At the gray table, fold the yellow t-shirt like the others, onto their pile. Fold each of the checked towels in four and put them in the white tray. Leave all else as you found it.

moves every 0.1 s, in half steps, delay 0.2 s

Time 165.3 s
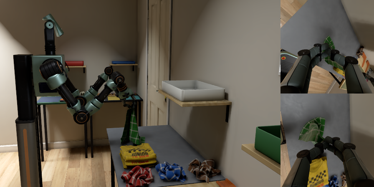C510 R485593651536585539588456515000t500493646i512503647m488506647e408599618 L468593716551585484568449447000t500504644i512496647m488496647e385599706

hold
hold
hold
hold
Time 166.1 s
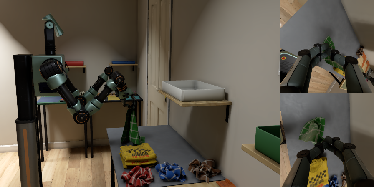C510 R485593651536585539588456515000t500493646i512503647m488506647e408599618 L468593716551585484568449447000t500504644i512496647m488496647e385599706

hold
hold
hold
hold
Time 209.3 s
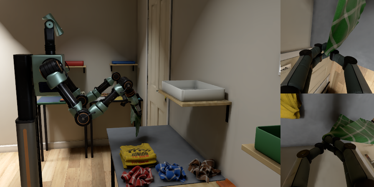C510 R497602639533587536455481587000t500494646i512503647m488506647e415598601 L486601724557582493420554472000t500504645i512496648m488498645e387597710

R528512489492502497500 L558510492
R527518492492502497500 L557518495501502497500
R522526494492502497500 L548528495502502499500
R507540497493502503500 L527542496505502502500
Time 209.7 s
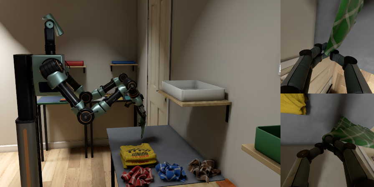C510 R504604637535588530455487589000t500494646i512503647m488506647e419595601 L500604722557582493420554474000t500504645i512496648m488498645e395591710

R488554499494500510500 L504552498508500503500
R474556501495500513500 L485556501508498503500
R465554501496498515500 L476552500504498505500
R459548502498498514500 L470546503503500507500
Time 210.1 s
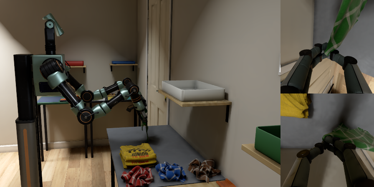C510 R505614636532591526456490589000t500494646i512503647m488506647e418596603 L505613722556583496419553477000t500504645i512496648m488498645e398588710

R455546504499498516500 L469546506500500509500
R452542505501498515500 L468544506498500510500
R450542506502498514500 L465542506495500509500
R449540504502498514500 L465540506495502509500
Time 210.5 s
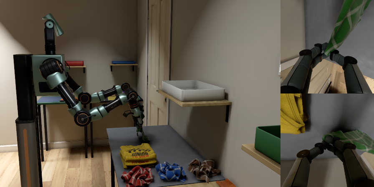C510 R497624637521594525457486589000t500494646i512503647m488506647e413599603 L499624722551586497416549477000t500504645i512496648m488498645e394592708

R447540505503498516500 L465540506496502511500
R447540505503498516500 L467538505497502512500
R452540505503496516500 L467538505498502514500
R451540503504496518500 L468538506496502515500
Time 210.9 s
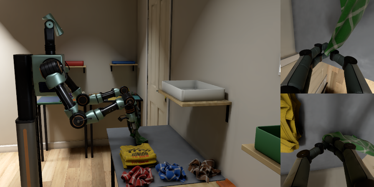C510 R486633638511596528457479588000t500494646i512503647m488506647e407602603 L492633723545589494413542476000t500503645i512496648m488498645e390595710

R449540504505496520500 L467540505494502516500
R447536505506498517500 L467538505494500516500
R446536508506498517500 L465534506496500515500
R443534507508498516500 L463532506496502515500
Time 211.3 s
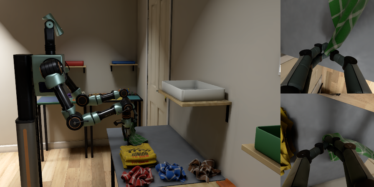C510 R476642639498595531458471586000t500494646i512503647m488506647e402604602 L486641724535593491408532477000t500503645i512496648m488498645e388596712

R443530507508498516500 L465530506497502512500
R441528506508498516500 L462528505497502512500t500477486
R446524508509498514500 L464524504498502510500
R464516504506498508500 L478514504499500507500
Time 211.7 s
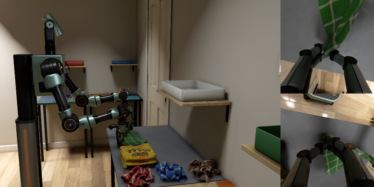C510 R464649641486592536461462584000t500494646i512503647m488506647e396606600 L478649726525596489405522477000t500503644i512496648m488498645e386597715

hold
hold
hold
hold
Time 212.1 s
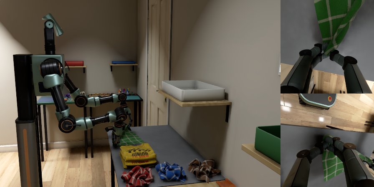C510 R458652642481590539462457582000t500494646i512503647m488506647e392607599 L474651726521597488404518477000t500503644i512496648m488498645e385598715

R498496496t500511494i500492496m500493496
R499494494t500500498i500503499m500502499
R499496494t500488499i500515500m500513500 L497498499
Rt500484500i500518500m500516500
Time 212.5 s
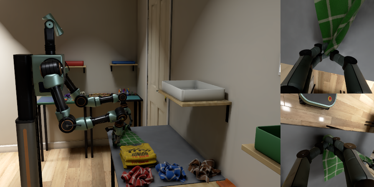C510 R458651642481590539462457582000t500494646i512503647m488506647e392607599 L475651726521597488404518477000t500503644i512496648m488498645e385598715

Rt500485500i500516500m500514500
Rt500492500i500508500m500507500
Rt500497500
hold
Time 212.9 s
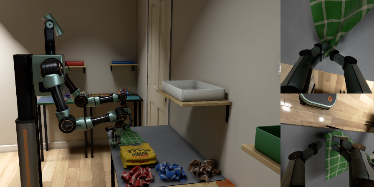C510 R458651641481590539462457582025t500478645i512521646m488521646e392607598 L475651726521597488404518477000t500503644i512496648m488498645e385598715

hold
R507464497499496498500
R518434496497490495500
R529430502495484489500
R536448510492478488500
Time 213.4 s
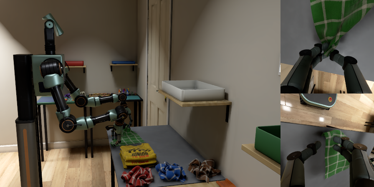C510 R459646641482591538460458582028t500477645i512522646m488522646e393607598 L474651726521597488404518477000t500503644i512496648m488498645e385598715

R543470515491474486500
R544488519491474486500
R545498525491476486500
R545500530491476486500
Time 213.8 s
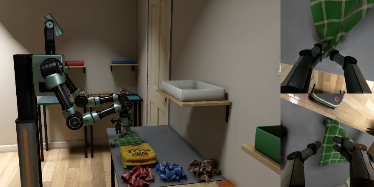C510 R468638643484594530444466576028t500477645i512522646m488522646e402604604 L475651726521597488404518477000t500503644i512496648m488498645e385598715

R545504534491476486500
R546504536492476484500
R547504539492474484500
R547506539491476486500
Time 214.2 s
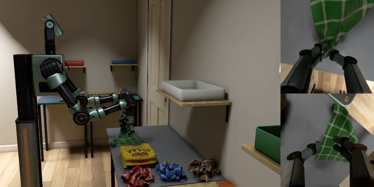C510 R478639649488597522429476566028t500477645i512522646m488522646e409599613 L475651726521597488404518477000t500503644i512496648m488498645e385598715

R548508541491476486500
R551512542492476484500
R554520539492476484500
R556530538493476486500
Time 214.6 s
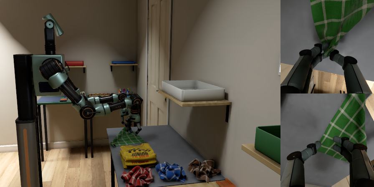C510 R488641657494599514416488553028t500477645i512522646m488522646e416593621 L475651726521597488404518477000t500503644i512496648m488498645e385598715

R549540530495482489500
R540546523496486491500
R527538514497490493500
R512518506
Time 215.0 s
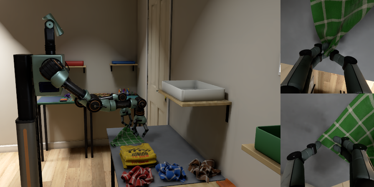C510 R500648664501600509409497540028t500477645i512522646m488522646e425583626 L475651726521597488404518477000t500503644i512496648m488498645e384598715

hold
hold
hold
hold
